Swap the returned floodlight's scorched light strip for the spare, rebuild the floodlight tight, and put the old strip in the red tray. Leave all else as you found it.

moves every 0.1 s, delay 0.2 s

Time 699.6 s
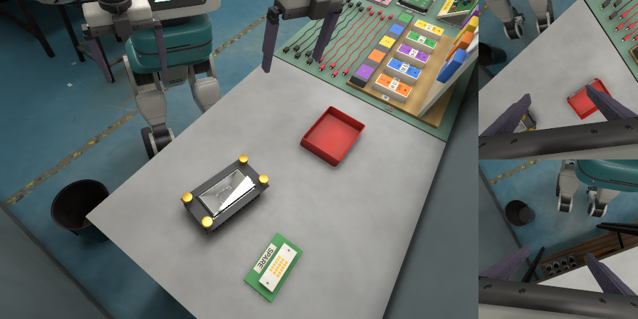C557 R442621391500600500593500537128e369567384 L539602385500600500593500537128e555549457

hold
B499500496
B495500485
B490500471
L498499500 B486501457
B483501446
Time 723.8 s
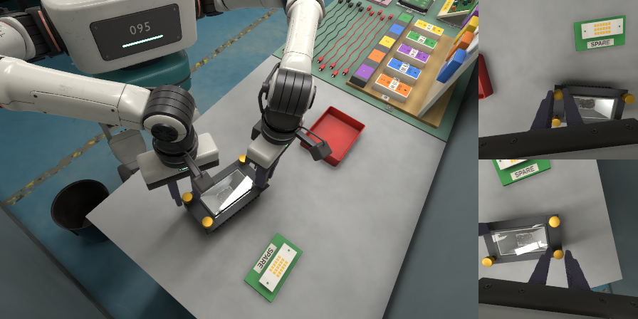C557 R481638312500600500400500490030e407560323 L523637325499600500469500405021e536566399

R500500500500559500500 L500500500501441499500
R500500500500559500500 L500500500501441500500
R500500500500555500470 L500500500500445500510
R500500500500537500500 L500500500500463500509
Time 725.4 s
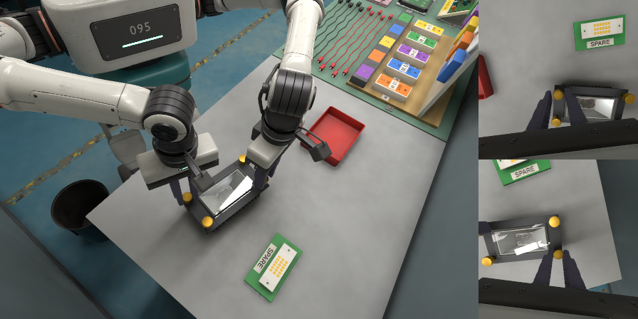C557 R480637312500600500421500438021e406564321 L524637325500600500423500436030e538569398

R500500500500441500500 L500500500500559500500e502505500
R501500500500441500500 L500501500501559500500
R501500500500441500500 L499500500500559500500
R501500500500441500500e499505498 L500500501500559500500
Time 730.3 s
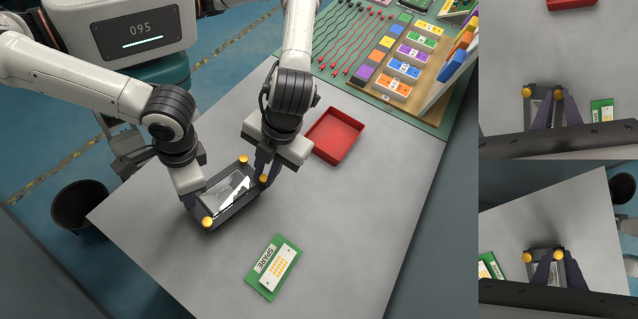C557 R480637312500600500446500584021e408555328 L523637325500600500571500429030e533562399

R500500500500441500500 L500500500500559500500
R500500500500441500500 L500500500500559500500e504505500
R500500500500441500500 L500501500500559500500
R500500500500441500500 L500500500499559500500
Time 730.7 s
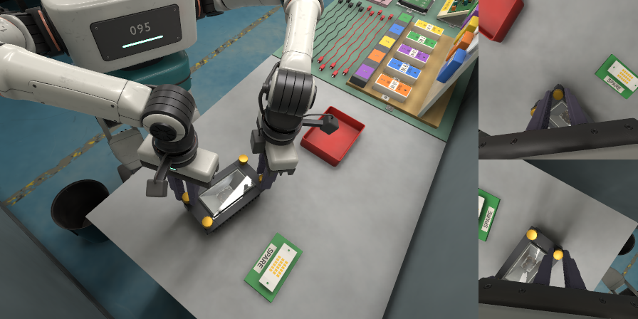C557 R480637312500600500401500512021e407559324 L523637325500600500490500400030e536565398

R500500500500442500500 L500500500499558500500
R500500500500442500500 L500500500500558500500
R500500500500441500500e499508496 L500500500500559500500
R500500500500441500500 L500500500500559500500
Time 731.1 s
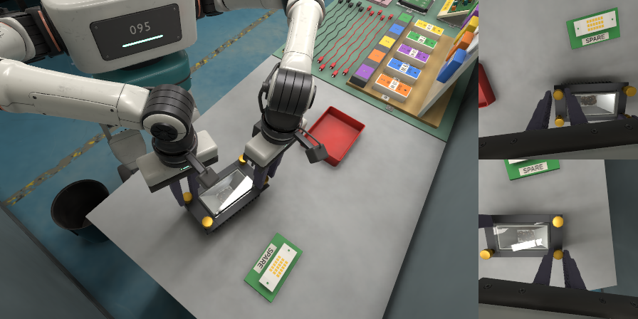C557 R480637312500600500437500423021e406564321 L523637325500600500411500455030e538569398

R500500500500441500500 L500500501500559500500
R500499500500441500500 L500501500500559500500
R500499500500441500500 L501500500500559500500e501503500
R500499500500441500500 L500500500500559500500
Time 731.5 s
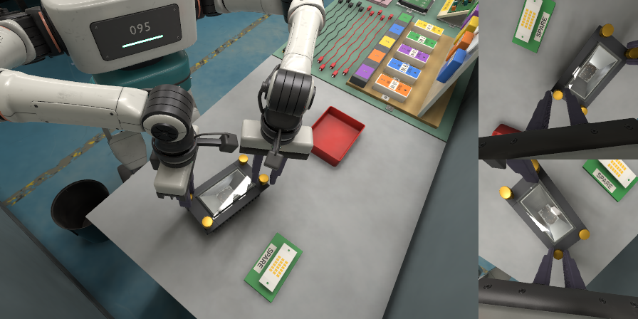C557 R480637312500600500510500401021e405569319 L523637325500600500405500531030e539572398

R500499500500441500500e500505498 L499500500500559500500
R500499500500442500500 L500500500500558500500
R500499500499442500500 L500499500500558500500
R500499500500441500500 L500500500500559500500
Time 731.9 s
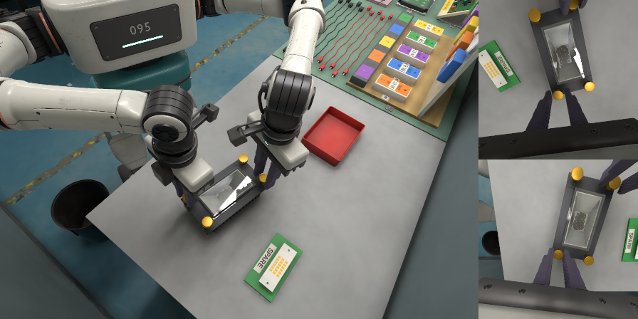C557 R480637312500600500589500455021e405572318 L524637325500600500475500597030e540574398

R500499500500441500500 L500501500500559500500
R500499500500441500500 L500500500500559500500
R500499500500441500500e500504499 L500500500500559500500
R500499500500441500500 L500500500500558500500
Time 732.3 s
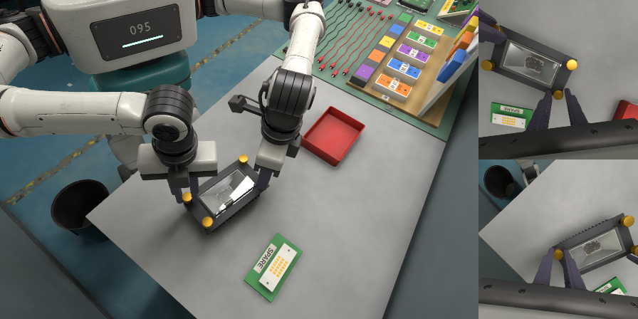C557 R480637312500600500595500531021e406576316 L523637325500600500551500586030e541577398

R500499500500445500510 L500500500500555500470
R500499500500463500509 L500500500500537500500
R500499500500482500500 L500500501500518500500e499497499
hold
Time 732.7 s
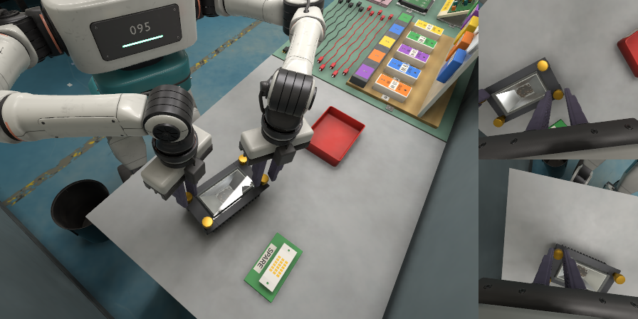C557 R480637312500600500548500588029e406578316 L523637325499600500596501527030e541579397

R500501500500499500500
hold
hold
hold
hold
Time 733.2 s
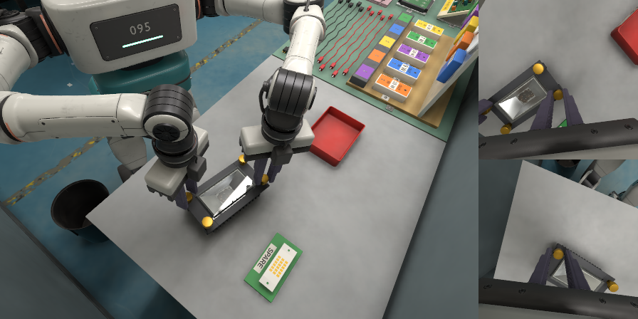C557 R480637312500600500543500590030e406578316 L523637325500600500598501522021e541578398

R500500500500525500500 L500500500500475500500
R500500500500550500500e499493502 L500500500501451500500
R500500501500558500500 L500500500501442500500
R500500501500558500500 L500500500500441500500
R500500500500558500500 L500500500500441499500
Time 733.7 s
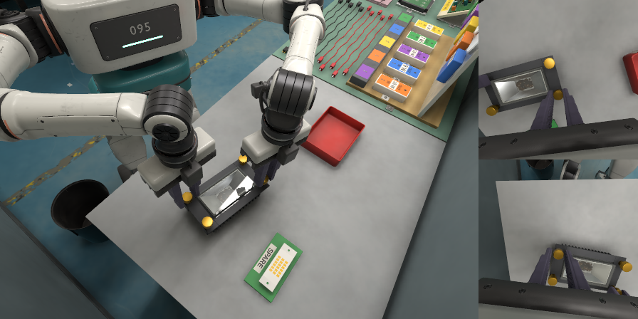C557 R480637312500600500586500551030e406576317 L523637325499600500569500573021e541577398

R500499500500559500500 L500500500501442500500
R500500500500559500500e500490503 L500500500500442500500e498492501
R501501500500559500500 L500500500500441500500
R500500500500559499500 L500500500500441500500
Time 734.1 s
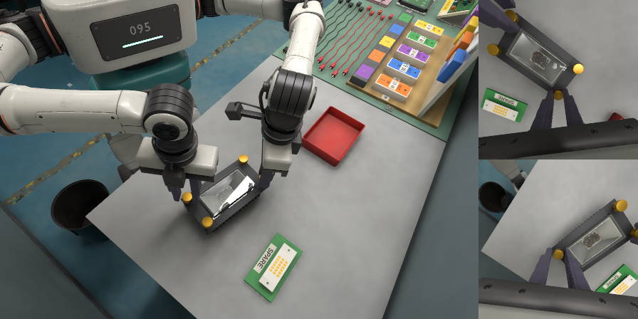C557 R480637312500600500594500465030e406573317 L523637325500600500487500599021e540575398

R500500500500559499500 L500500500501441500500
R500499500500558500500 L500500500501441500500
R501500500500558500500e501491504 L500500500500441500500
R500500500500559500500 L500500500500441500500
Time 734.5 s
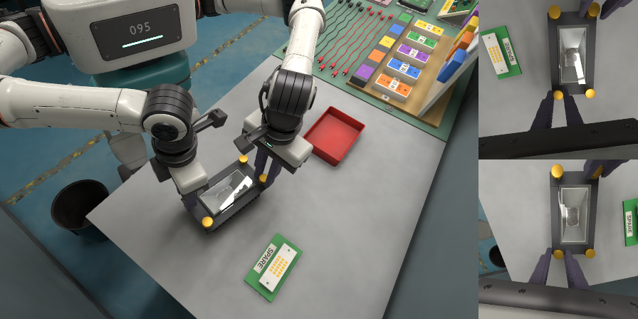C557 R480637312500600500532500405030e406570319 L523637325500600500414500551021e539572398

R499500500500559500500 L500500500500441500500e496490501
R500500500500559500500 L500500500500442500500
R500500500500559500500e501488506 L500500500500442500500
R500500500500558500500 L500500500500441500500
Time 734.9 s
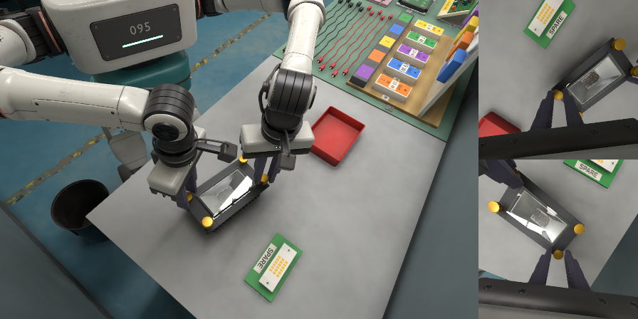C557 R480637312500600500446500416030e406566320 L523637325500600500406500465021e538569399

R500499500500558500500 L500500500501441500500
R500500500500559500500 L500500500501441500500
R500500500500555500470 L500500500500441500500
R500500500500537500500 L500500500500441500500
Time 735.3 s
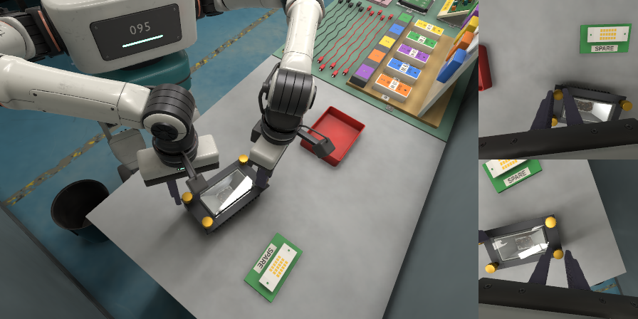C557 R480637312500600500401500490030e407561323 L523637325500600500469500405021e536566398

L500500500500441500500
R500500500500483500500e500500500 L500500500500441500500e492489500
R500500500500458500500 L500499500501446500500
R500500500500448500500 L500499500500467500500
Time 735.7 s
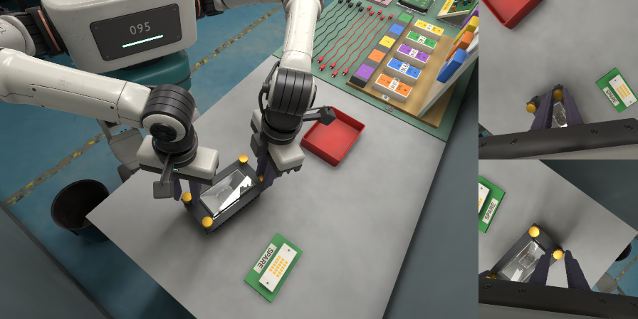C557 R480637312500600500401500511021e407560324 L523637325500600500555500416021e534562399

R500500500500446500500 L500500500500488500500
R500500500500446500500
R500500500500446500500
R500500500500446500500
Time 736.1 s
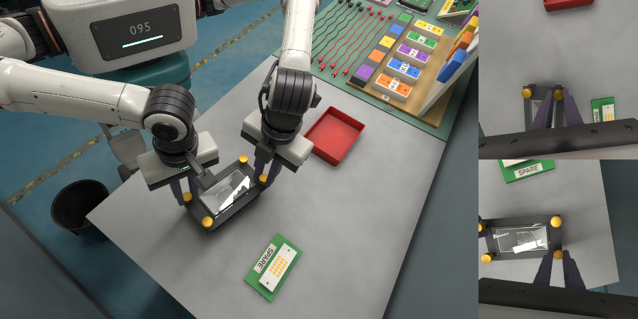C557 R480637312500600500423500436021e406564321 L523637325500600500577500437021e533561399

R500500500500446500500e498506497
R500500500500446500500
R500500500500446500500
R500500500500446500500
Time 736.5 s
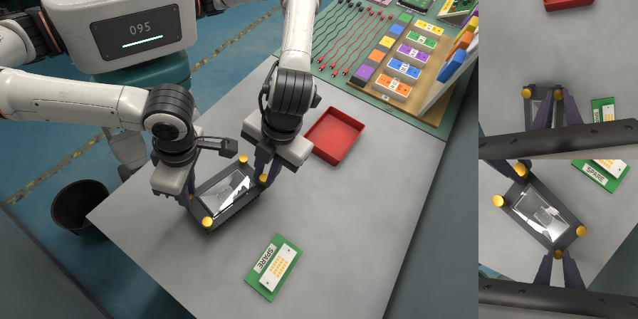C557 R480637312500600500495500400020e406568319 L523637325500600500577500436021e533561399

R500500500500446500500
R500500500500446500500
R500500500500446500500e500505498
R500500500500446500500
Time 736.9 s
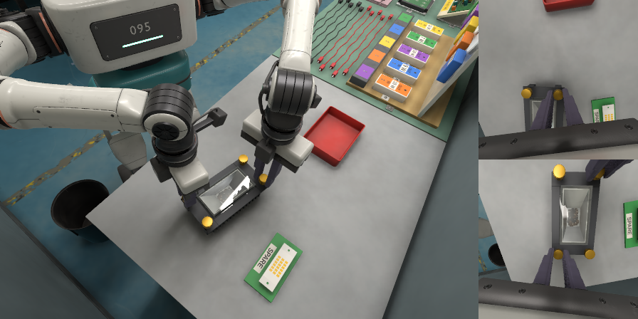C557 R480637312500600500570500428020e405572318 L523637325500600500577500436021e533561399

R500500500500445500500
R500500500500445500500
R500500500500446500500
R500500500500446500500e501503499
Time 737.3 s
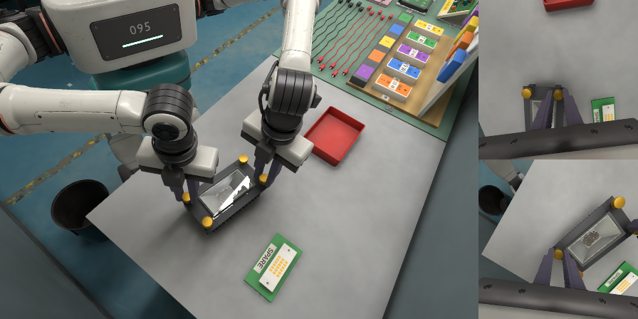C557 R480637312500600500600500503020e405575317 L523637325500600500577500436021e533561399

R500500500500446500500
R500500500500446500500
R500500500499450500500
R500498500499469500500 L500498500
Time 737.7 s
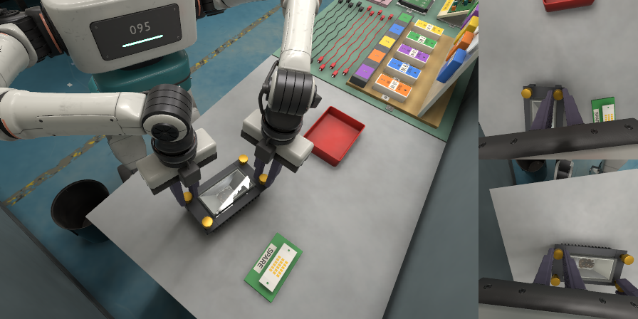C557 R480637312500600500566499576020e405577316 L523637325500600500577500436021e533561399

R500497500 L500496500
R500495500 L500495500
R500495500500500500500 L500495500
R500496500
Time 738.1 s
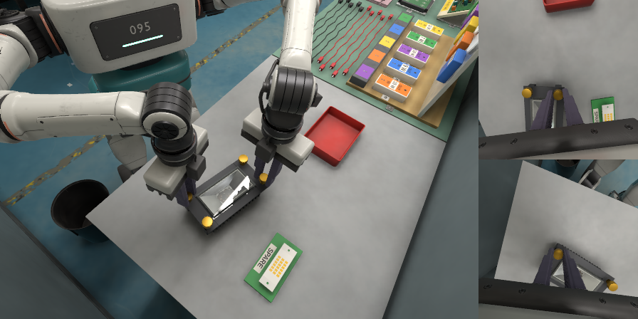C557 R480636312501600500543500590020e405577316 L523636325500600500577500436021e533560399

hold
hold
hold
R500497498500505500500 L500497500500522500500
R499496494500511500500 L501495502500545500500
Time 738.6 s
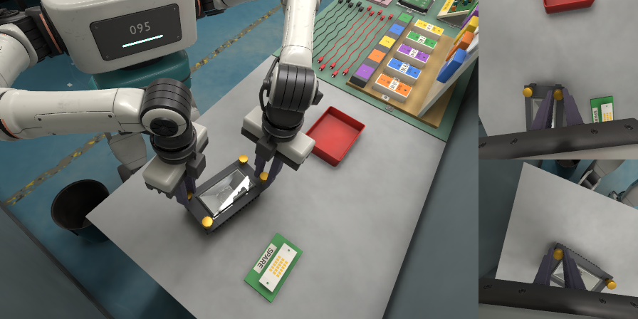C557 R480635312501600500543500590020e406577316 L523635325500600500577500436021e532560399

R496501483500513500500 L504497506500552500500
R492510472500513500500 L507501510500552500500
R491521464500513500500 L511507516500552500500
R491528463500513500500 L514512520500552500500
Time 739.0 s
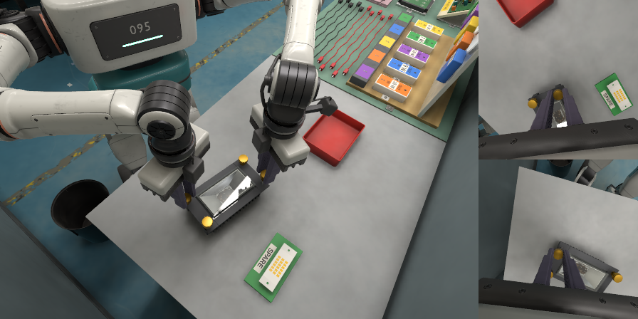C557 R480635307500600500556500583020e405578316 L524634327500600500525500403021e537562401

R493529473500513500500 L515518521500552501500
R496524484499512500500 L513522519500552501500e520512516
R499515493499507500500 L509523514500552500500
R500507498500503500512 L506520509500552500500
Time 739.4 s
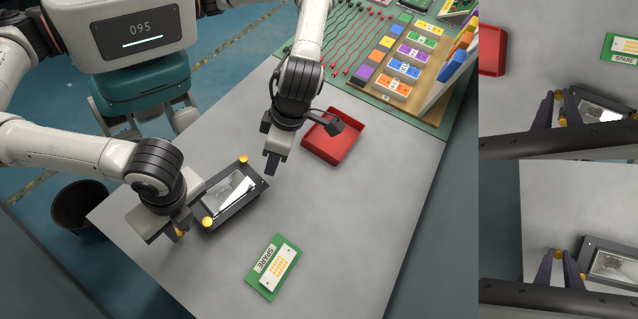C557 R477647293500600500571500570020e405584314 L530640335499600500448500415021e546567410

R500502500 L503516505500553500500
R500501501 L501511502500549500500
L500506500500530500500
L500503500500511500511
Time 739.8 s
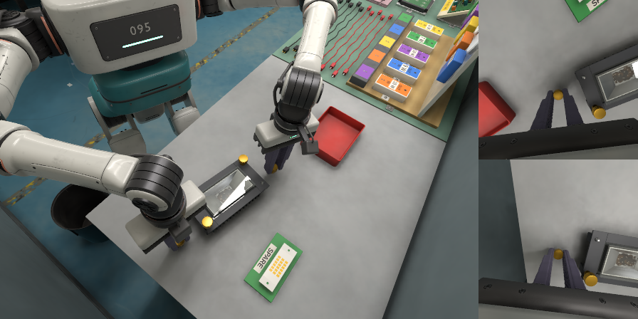C557 R477650292500600500575500566024e405585314 L532649339500600500403500477021e550573411

hold
hold
hold
hold
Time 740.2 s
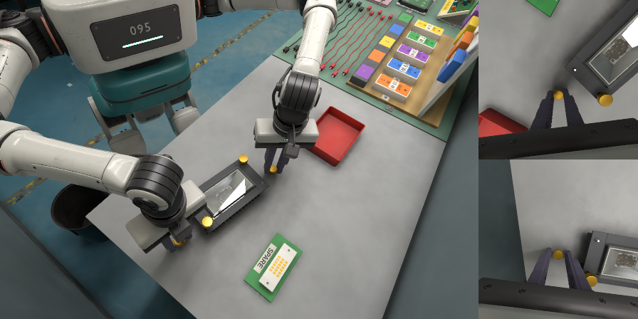C557 R477650292500600500575500567032e405585314 L532650339500600500400500496032e551574411

hold
R500495500500507500500e500493501 L500498500500522500500
R500488500500515500500 L500495500500545500500
R501477500500517500500 L500492500500553500500
R502471501500517500500 L499488500500553500500e500499501
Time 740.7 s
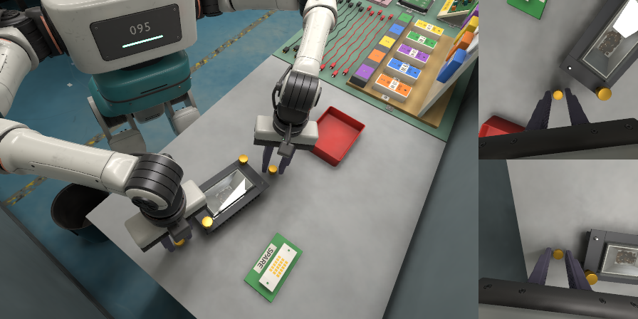C557 R477647292500600500582500558032e405583314 L532649339500600500404500528032e551575411

R509470503500518500500 L497484500500554500500e499496502
R517475506500518500500 L493482500500554500500
R526485509500517500500 L489483500500554500500
R531493511500517500500 L484483501500554500500
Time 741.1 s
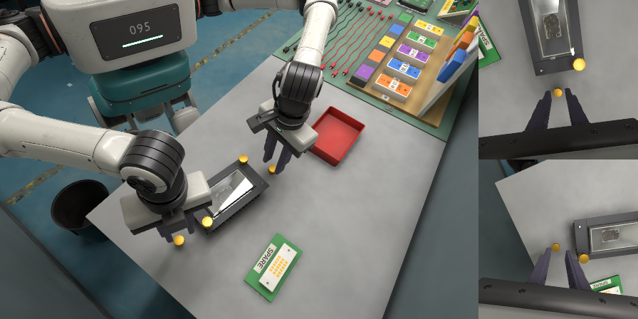C557 R481635294500600500594500534032e410577317 L530642339500600500455500589032e551574411

R527498509500518500500 L478485501500553500500
R518500506500516500500 L475488501500553500500e492496491
R508500502500510500500 L475491501500554500500e493498492
L476492501500554500500e493500491
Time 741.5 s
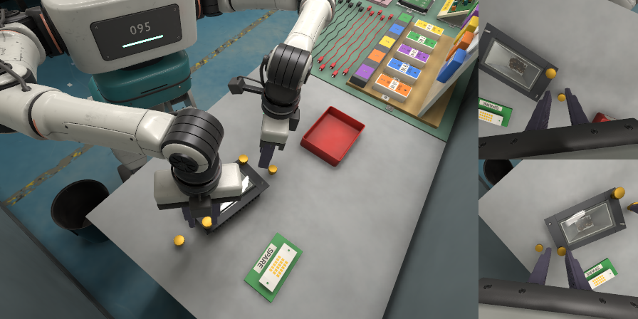C557 R491633298500600500600500508032e421576323 L522636339500600500534500594032e549573409

R501500500 L481495501501553500500e494502492
L486497500500553500500e496503494
L492500500500553500500e498504496
L495501500500550500500
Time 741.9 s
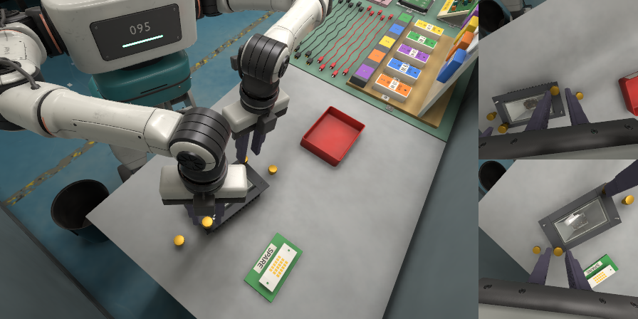C557 R492633298500600500600500505032e422576323 L513633338500600500596500529032e546574405

L498501500500531500500
L500500500500511500500
hold
hold
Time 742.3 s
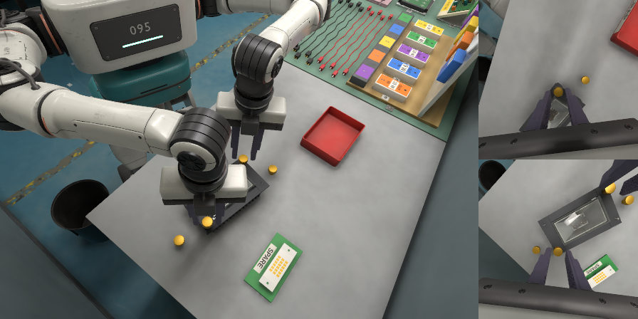C557 R492633298500600500600500505032e422576323 L512633338500600500600500491032e546575405

R499506500500501500500 L500506500500501500500
R499511500500502500500 L500512500500503500500
R500512499 L500512500
R501508500 L500508500500501500500
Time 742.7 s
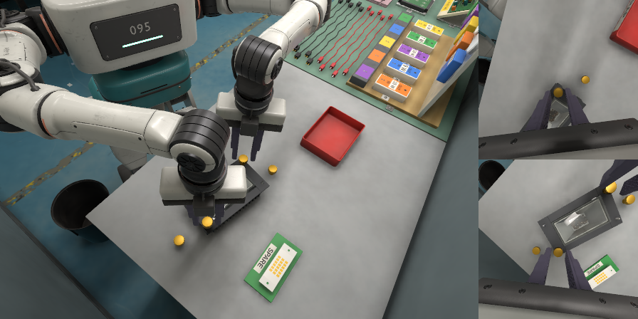C557 R492636298500600500600500504032e421577323 L512636338500600500599500489032e547577404

R500504500 L500504500
hold
hold
R500500500500501500468 L500500500500500500468
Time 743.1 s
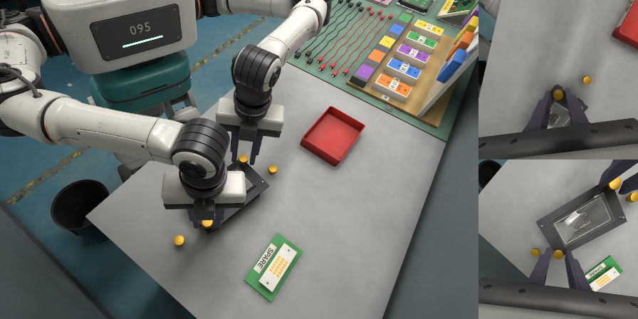C557 R492638298500600500600500504032e421578322 L512638338500600500599500488032e547578404

hold
hold
hold
hold
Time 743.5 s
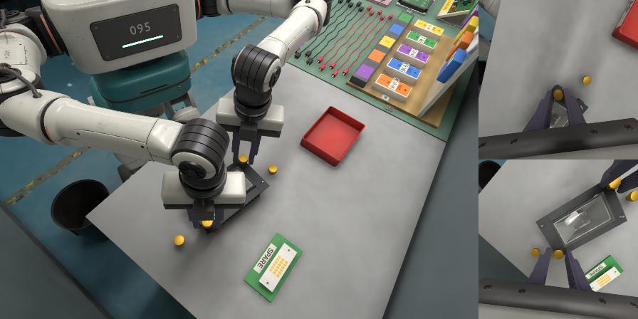C557 R492638298500600500600500503032e421578322 L512638338500600500599500488021e547578404

hold
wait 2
R500500500500478500500 L500500500500478500500
R500500500500455500500 L500500500500456500500
R500500500500448500500 L500500500500448500500
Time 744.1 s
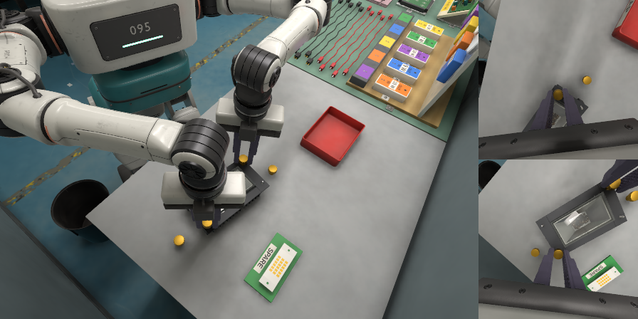C557 R492638298500600500600500507020e421579322 L512638338500600500600500492021e547578404

R500500500500451500500 L500500500500451500500e499493502
R500500500500469500500 L500500500500470500500
L500500500500489500500
hold
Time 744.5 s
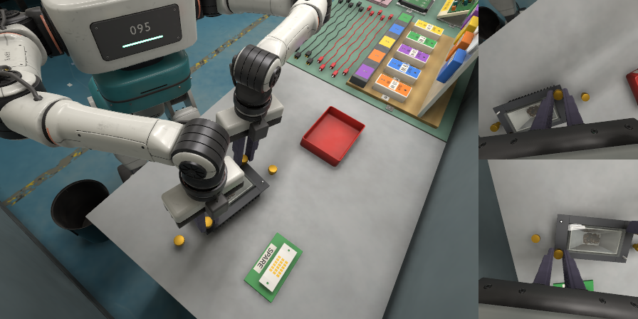C557 R492638298500600500570500571020e421580322 L512638338500600500580500559021e547575405

hold
R500500500500498500510
R500500500500500500500
R500500500500522500500
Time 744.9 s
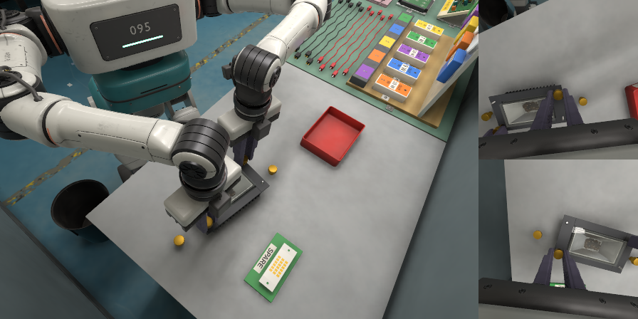C557 R492638298500600500567500574020e421580322 L512638338500600500578500563021e547575405

R500500500500546500500
R500500500500556500500 L500500500500495500500
R500500500500558500500 L500500500500486500500
R500500500500559500500e499493502 L500500500500468500500
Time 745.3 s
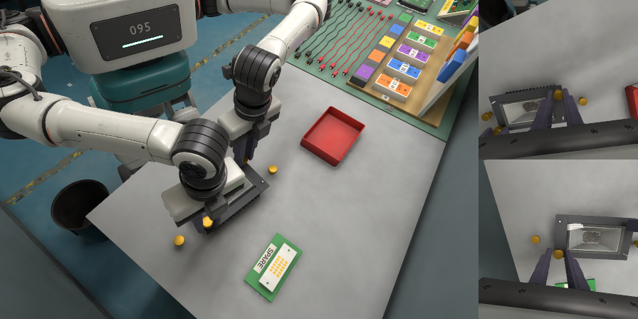C557 R492638298500600500593500538030e421579322 L512638338500600500577500564021e547575405

R500500500500559500500 L500500500500450500500
R500500501500559500500 L500500500500443500500
R500500500500559500500 L500500500500441500500e498490503
R500500500500559500500 L500500500500441500500
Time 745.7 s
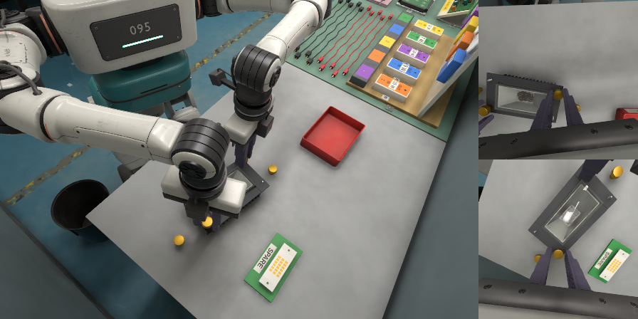C557 R492638298500600500587500452030e421577323 L512638338500600500531500595021e546573405

R500500500500559500500 L500500500500441500500
R500500500500559500500 L500500500500441500500
R500500500500559500500 L500500500500441500500e496489502
R500500500500558500500 L500500500500441500500
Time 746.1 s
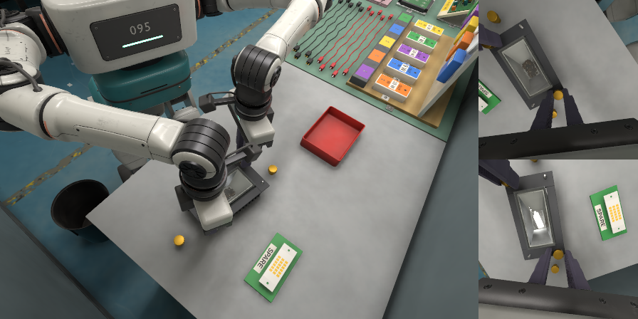C557 R492638298500600500516500401030e421576323 L512638338500600500445500584021e545569406

R500500500499558500500 L500500500500441500500
R501500500499559500500 L500500500500441500500
R500500500500559500500 L500500500500442500500e494488502
R500500500500559500500 L500500500500442500500
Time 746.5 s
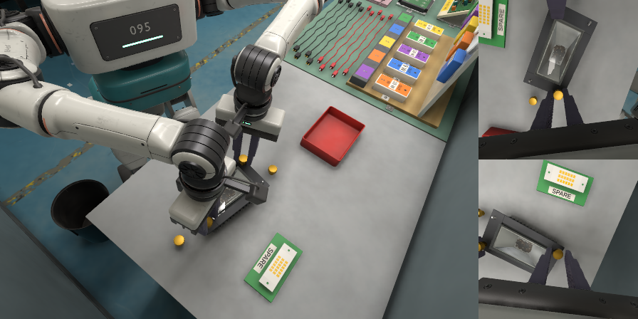C557 R492638298500600500434500425030e421574324 L512638338500600500400500509021e543565407

R500500500500559500500e500493503 L500500500500441500500
R500500500500559500500 L500500500500441500500
R500500500500559500500 L500500500500441500500
R500501500500558500500 L500500500500441500500e490486502
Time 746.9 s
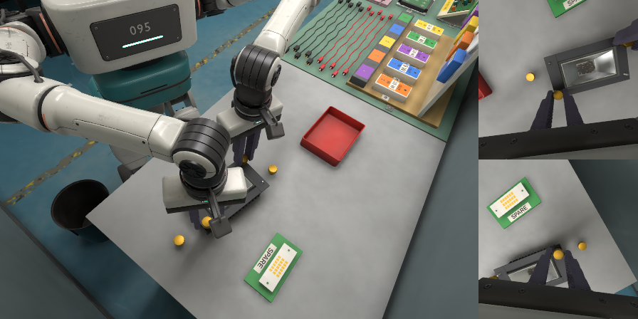C557 R492638298500600500400500506030e422572325 L512638338500600500430500428021e540560407

R500500500500558500500 L500500500500441500500
R500499500500559500500 L500500500500441500500
R500500500500556500470 L500500500500445500510
R500500500500537500500 L500500500500463500509
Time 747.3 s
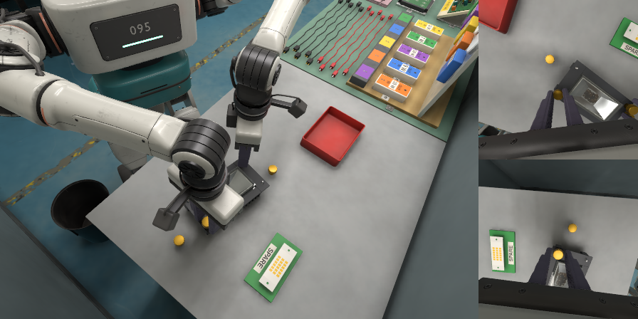C557 R492638298500600500442500581030e422570326 L512638338500600500513500401021e536554408

R500500500
R500500500500481500500 L500500500500519500500
R500500500500454500500 L500500500500546500500
R500500500500443500500 L500500500500557500500
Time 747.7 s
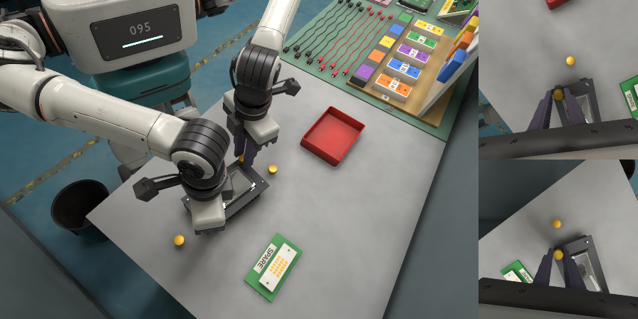C557 R492638298500600500478500598021e422570326 L512638338500600500550500414030e535553408

R500500500500441500500 L500500500500559500500e508511498
R500500500500441500500 L500500500500559500500
R500500500500441500500 L500500500500559500500
R500500500500441500500e499502499 L501500500500558500500
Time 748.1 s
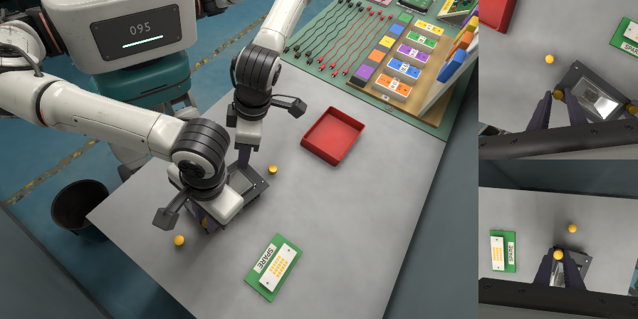C557 R492638298500600500412500548021e422572325 L512638339500600500468500405030e539558407

R500500500500441500500 L500500500500558500500
R500500500500441500500 L500500500500559500500
R500500500500441500500 L500500500500559500500e505509499
R500500500500442500500 L500500500500559501500
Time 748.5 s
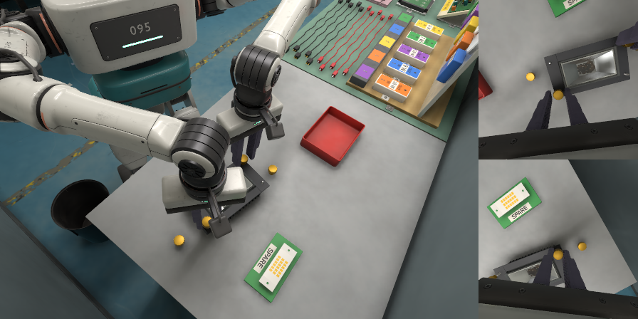C557 R492638298500600500408500461021e421574324 L512638339500600500406500466030e542564407

R500500500500442500500 L500500500500559501500
R500500500500441500500 L500500500500558500500
R500500500500441500500 L500500500500558500500e503507499
R500500500500441500500 L500500500500559500500
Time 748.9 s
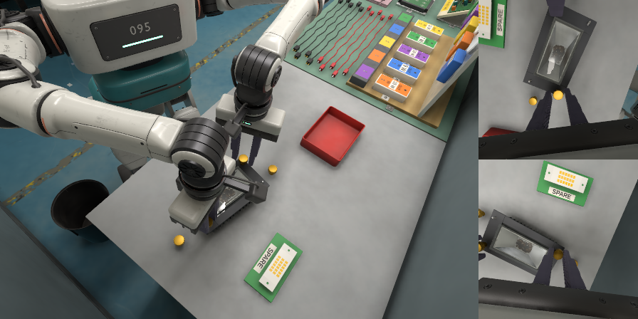C557 R492638298500600500483500401021e421576323 L512638339500600500421500561030e544569406

R500500500500441500500 L500500500500559500500
R500500500500441500500 L500501500500559500500
R500500500500441500500 L500501500500559500500e502507499
R500500500500441500500 L500500500500559500500
